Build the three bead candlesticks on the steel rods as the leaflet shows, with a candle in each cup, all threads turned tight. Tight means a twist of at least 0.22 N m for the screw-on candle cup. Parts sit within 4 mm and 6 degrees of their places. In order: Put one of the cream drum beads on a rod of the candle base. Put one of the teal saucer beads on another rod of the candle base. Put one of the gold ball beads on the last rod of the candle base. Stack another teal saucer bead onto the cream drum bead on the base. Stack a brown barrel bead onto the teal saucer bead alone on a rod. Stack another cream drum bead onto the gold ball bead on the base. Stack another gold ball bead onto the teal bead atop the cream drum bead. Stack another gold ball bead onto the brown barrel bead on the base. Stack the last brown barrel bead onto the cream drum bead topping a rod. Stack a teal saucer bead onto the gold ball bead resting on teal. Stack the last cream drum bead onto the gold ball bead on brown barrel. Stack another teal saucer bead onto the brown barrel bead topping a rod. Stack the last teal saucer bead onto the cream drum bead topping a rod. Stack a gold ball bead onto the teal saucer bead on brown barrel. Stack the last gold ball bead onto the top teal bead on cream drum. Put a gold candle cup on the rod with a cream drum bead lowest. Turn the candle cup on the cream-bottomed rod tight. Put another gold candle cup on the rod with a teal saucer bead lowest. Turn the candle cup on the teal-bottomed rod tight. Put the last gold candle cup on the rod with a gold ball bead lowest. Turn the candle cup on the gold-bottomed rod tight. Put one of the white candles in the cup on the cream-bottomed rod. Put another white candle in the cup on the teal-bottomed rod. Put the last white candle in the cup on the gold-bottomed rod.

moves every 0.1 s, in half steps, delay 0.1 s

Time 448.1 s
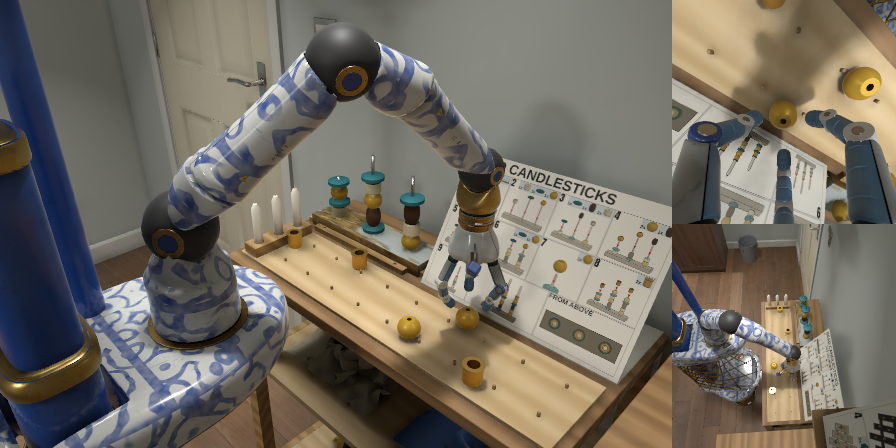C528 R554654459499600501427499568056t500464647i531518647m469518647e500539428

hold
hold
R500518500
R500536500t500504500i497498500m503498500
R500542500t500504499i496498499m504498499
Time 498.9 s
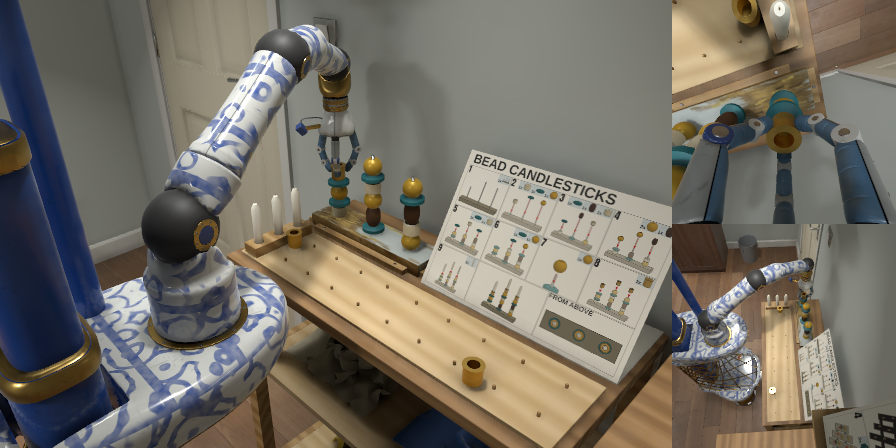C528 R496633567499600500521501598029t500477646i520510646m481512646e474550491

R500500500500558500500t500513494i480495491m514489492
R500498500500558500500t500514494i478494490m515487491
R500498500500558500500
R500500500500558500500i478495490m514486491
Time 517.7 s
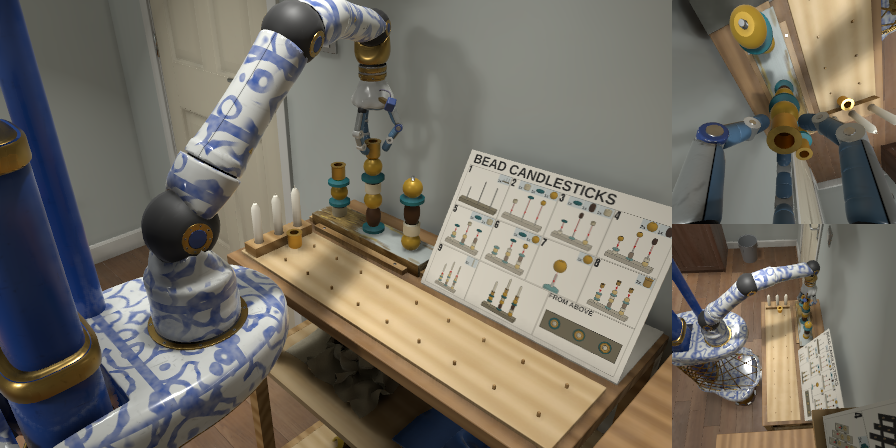C528 R516611545499600500400499507039t500473646i524513646m476513646e481537472

R501500498500386500500t500502500i498499500m502499500
R501500498500386500500t500504500i496498500m504498500
R500500500500394500500
R500500500500432500500t500504500i496498500m504498500
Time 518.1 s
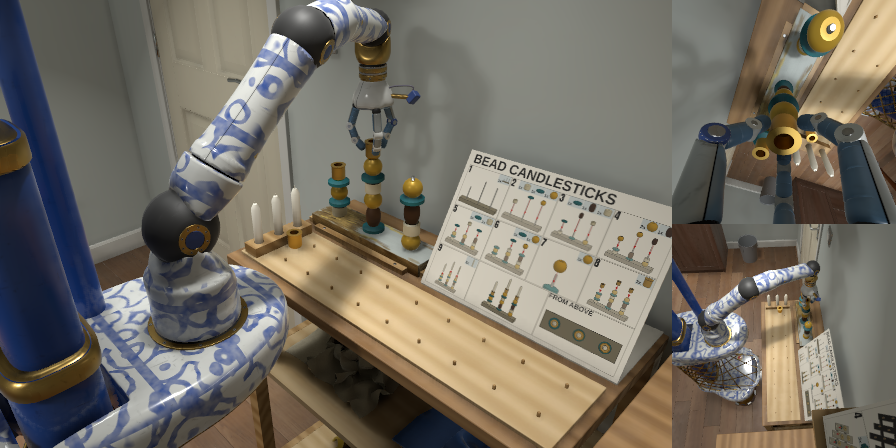C528 R516611545499600500426499432034t500475646i522512646m478512646e485539470

Rt500499500i499500500m501500500
Rt500504498i493496497m508496497
Rt500510495i487492493m516492492
Rt500515494i482489490m520489489
R500498500
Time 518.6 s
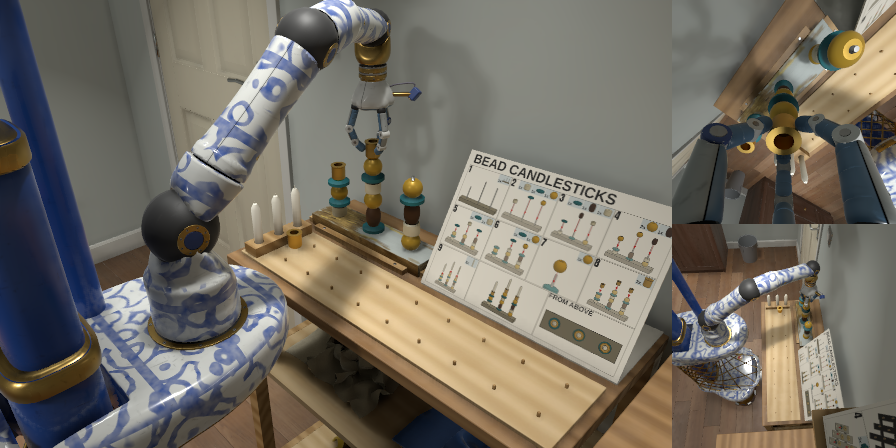C528 R516611545499600500441499419030t500477645i519511646m479511646e487540469

R500498500500524500500t500513495
R500498500500568500500
R500498500500600500500t500510496i486492493m515491492
R500498500500612500500t500509497i487494495m513492494
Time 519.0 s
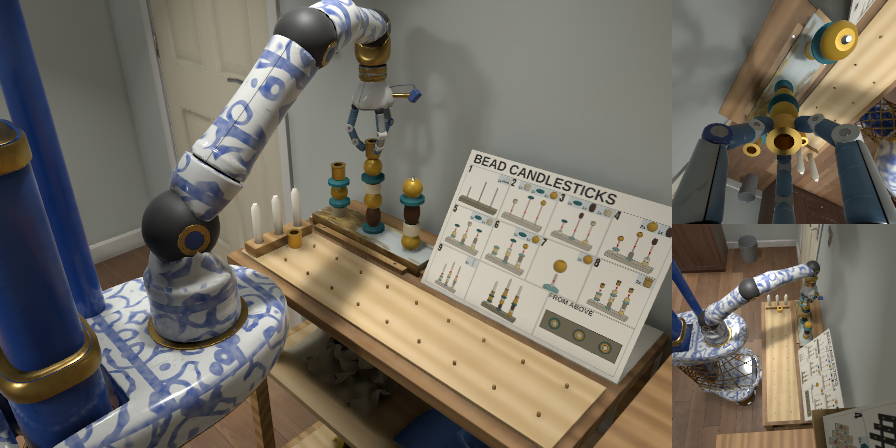C528 R516611545499600500426499433029t500478645i519511646m480512646e486539470

R500498500500614500500t500510496i485493493m515490492
R500498500500614500500t500512495i483491492m517489491
R500498500500612500500t500513495i482491491m518489491
R500498500500612500500
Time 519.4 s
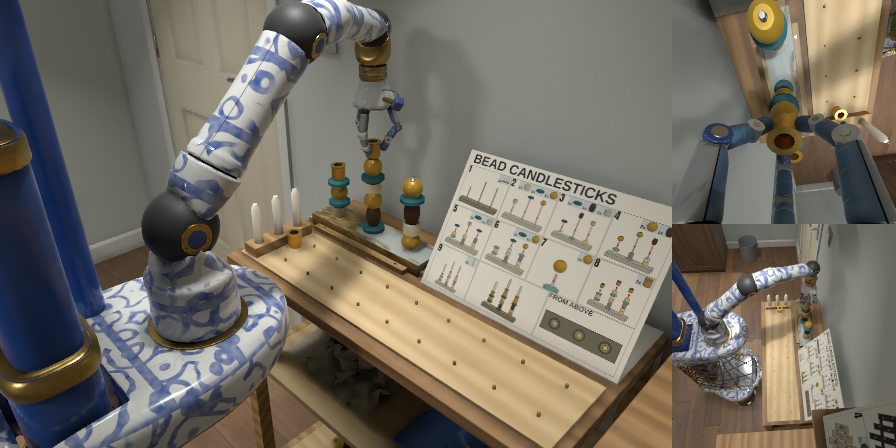C528 R516611545499600500400499508029t500478646i520511646m480512646e482537472

R500498500500614500500
R500498500500614500500
R500498500500612500500
R500498500500612500500
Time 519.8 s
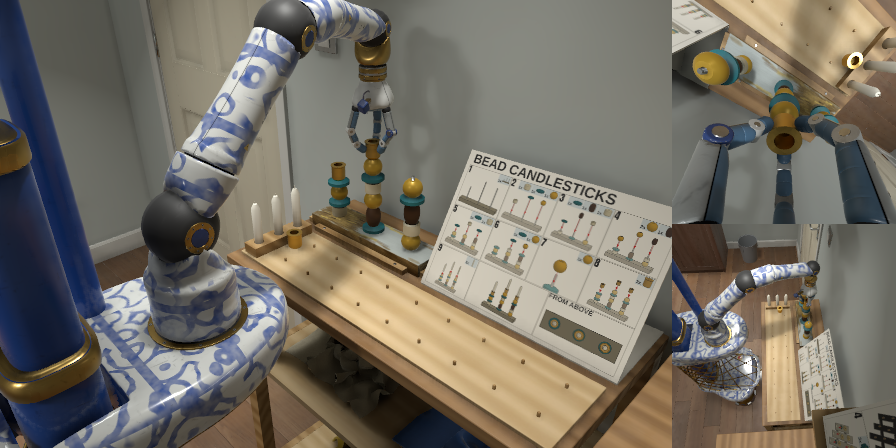C528 R516611545499600500438499578029t500478646i520511646m480512646e478536474

R500498500500614500500
R500498500500614500500
R500498500500614500500
R500498500500612500500
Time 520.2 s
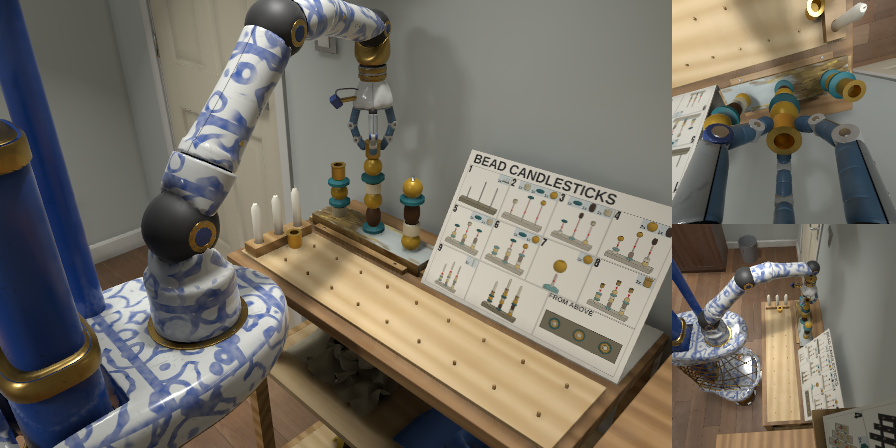C528 R516611545499600500515500599029t500478646i520511646m480511646e474535476

R500498500500612500500
R501498498500614500500
R501498498500614500500
R500498500501614498500
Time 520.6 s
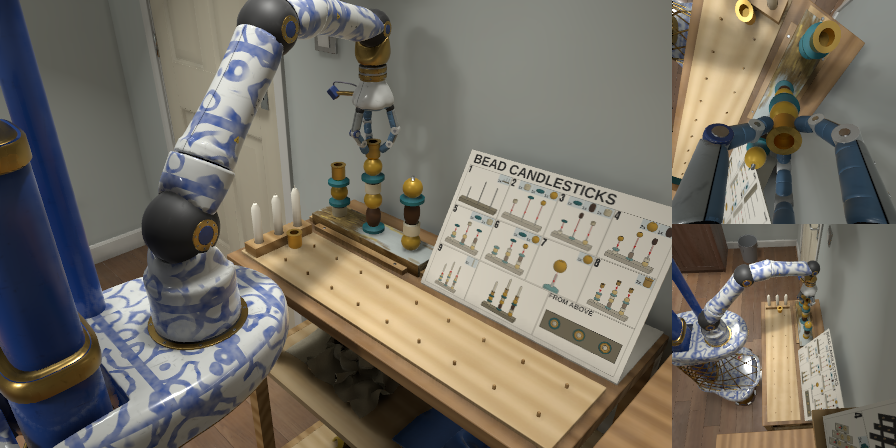C528 R516611545499600500582501557029t500478646i520511646m480511646e471535478

R500498500501612498500
R501498498500612500500
R501498498500614500500
R501498498498614499500
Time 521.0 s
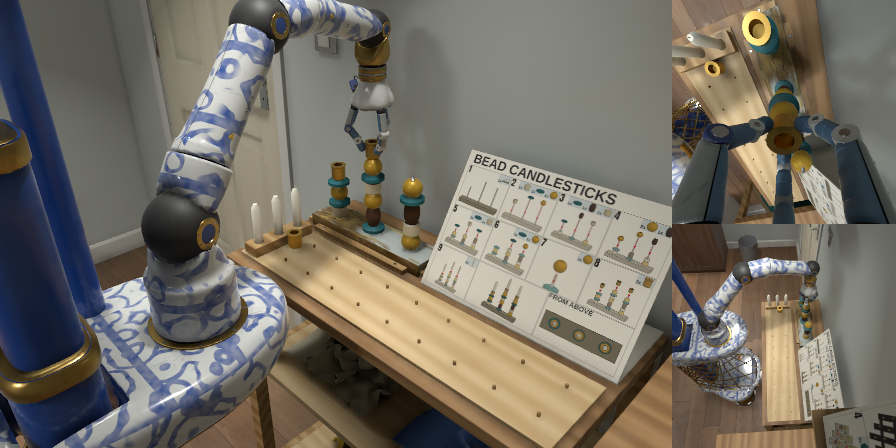C528 R516611545499600500595501469029t500478646i520511646m480511646e467535481

R501498498498614499500
R500498500500612500500t500513494m517489491
R501498498500612500500
R501498498500612500500
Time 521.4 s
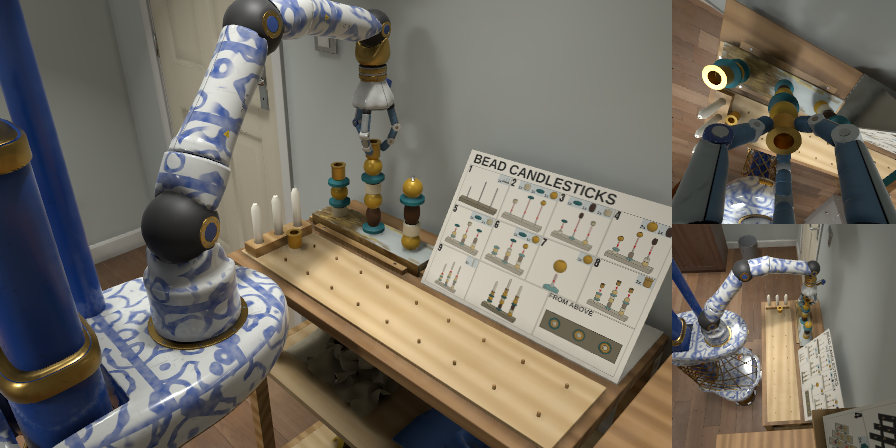C528 R516611545499600500551501414029t500478646i519511646m480511646e464536483

R500498500498614499500t500507497i491496496m509494496
R498498499498614499500t500501500i501500500m501500500
Rt500499500m500501500
R498498499500478500500t500499500i501501500m499501500
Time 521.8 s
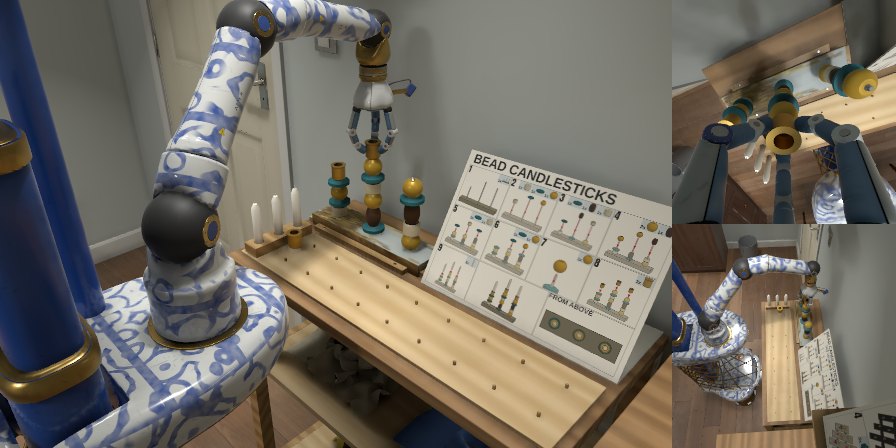C528 R516611545499600500466499406031t500476646i521511646m479512647e461537486

R501500498500412500500t500498500i501501500m498501500
R500500500500388500500t500498500i501501500
R500500500500386500500
R500498500500386500500
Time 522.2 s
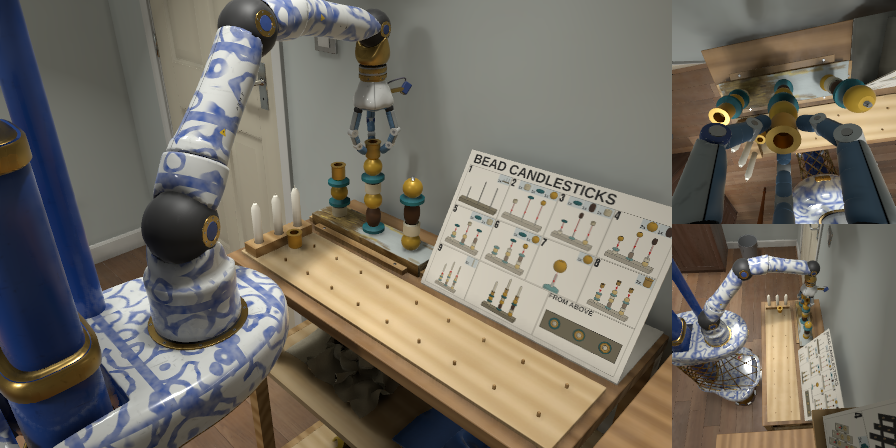C528 R516611545499600500524500403035t500474646i522512646m477513647e464536484

R500498500502388501500t500499500i501501500m499501500
R500498500502388501500i502501500
R500500500500386500500t500499500
R498500499500386500500
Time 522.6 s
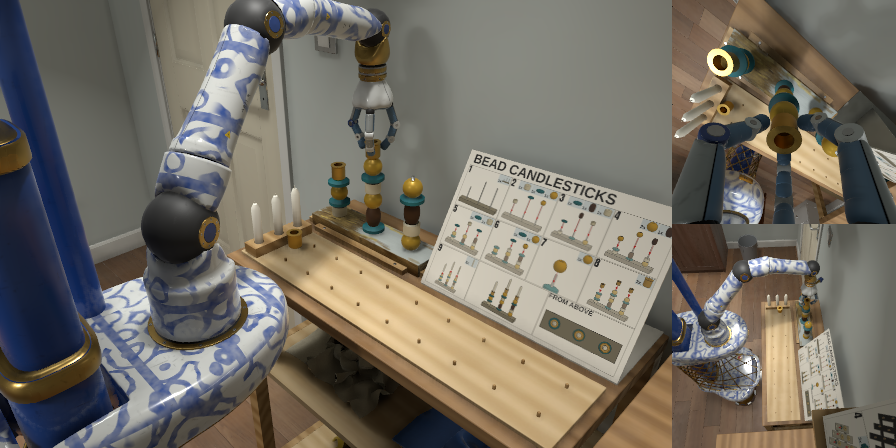C528 R516611545499600500582501442037t500473646i523513646m477513647e466536482

R500500500500388500500m499500500
R501498498500388500500
R500498500500386500500
R500500500500386500500
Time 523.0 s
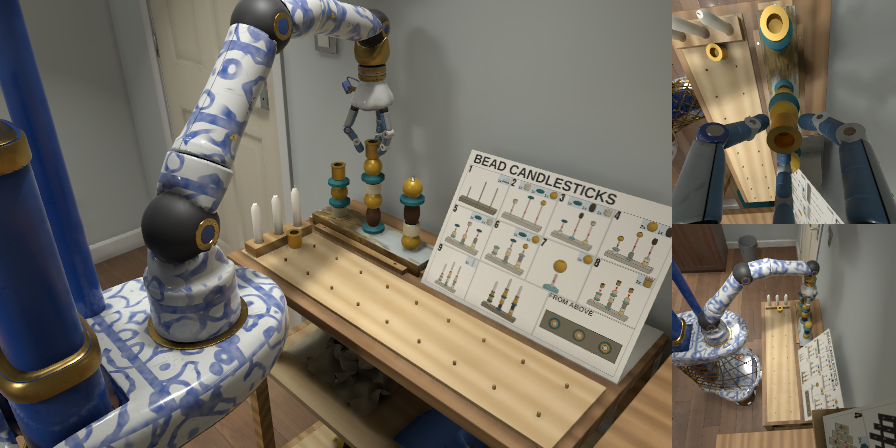C528 R516611545499600500598501520039t500473646i524514646m476514647e469535479

R500500500500388500500
R500500500499388502500
R500500500499388502500
R500500500500386500500
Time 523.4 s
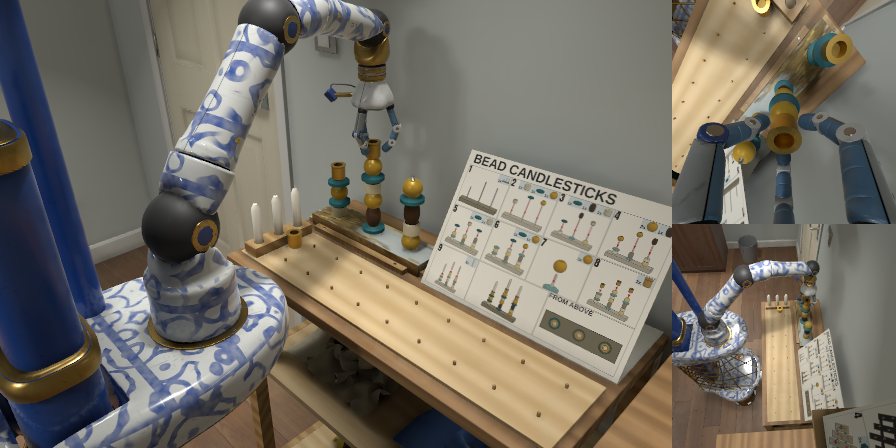C528 R515611545499600500552500585039t500473646i524514646m476514647e473535477

R500500500500386500500
R500498500500386500500
R500500500500388500500
R500500500500388500500
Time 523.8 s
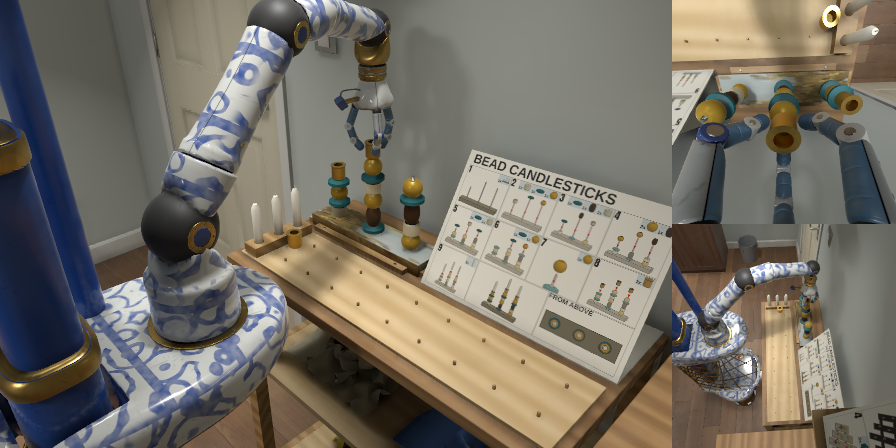C528 R516611545499600500463500593039t500473646i524514646m476514647e477536474

R500500500500388500500
R501500498500386500500
R501498498500386500500
R500498500500386500500
